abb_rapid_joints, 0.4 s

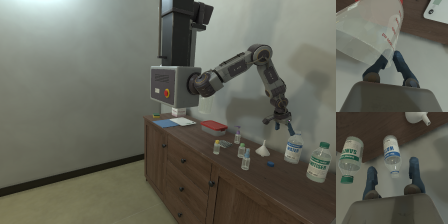R joints 138 30 -13 100 4 -5 -20, 450 -427 991, 43 -12 -89, 26 97 0, 72. L joints 155 -11 -17 123 -31 -6 -1, 421 203 1085, 45 -19 -87, 13 98 -15, 2. Torso joints 549. Base. Camera -540 -818 1288, 51 82 -25, 85 -52 4
T_ROB_R: MoveAbsJ [137.6,30.2,-12.8,99.9,4.4,-5.1,-19.7], vmax, fine, tool0;
T_ROB_R: g_MoveTo 72.0;
T_ROB_L: MoveAbsJ [154.6,-11.4,-16.9,122.5,-31.4,-6.4,-0.7], vmax, fine, tool0;
T_ROB_L: g_MoveTo 1.9;
Set_torso [548.5];
Set_base [0.0,0.0,0.0];

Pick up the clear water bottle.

T_ROB_R: MoveAbsJ [137.6,30.3,-12.8,99.9,4.3,-5.0,-19.7], vmax, fine, tool0;
T_ROB_L: MoveAbsJ [154.6,-11.2,-17.0,122.5,-31.5,-6.5,-0.7], vmax, fine, tool0;
T_ROB_L: g_MoveTo 0.0;
Set_base [1.0,1.1,0.9];
